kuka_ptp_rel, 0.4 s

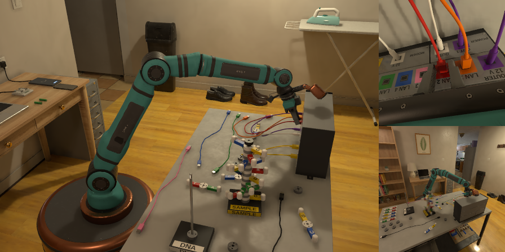R joints -25 25 78 -13 54 30, 914 358 121, 43 0 -90, -1 100 0, 25. Base. Camera 917 -1151 897, -29 82 -49, 95 32 -2

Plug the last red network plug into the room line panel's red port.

PTP_REL {A1 -0.91, A2 -1.45, A3 0.87, A4 -0.36, A5 0.74, A6 0.91}
GRIP(29.7)
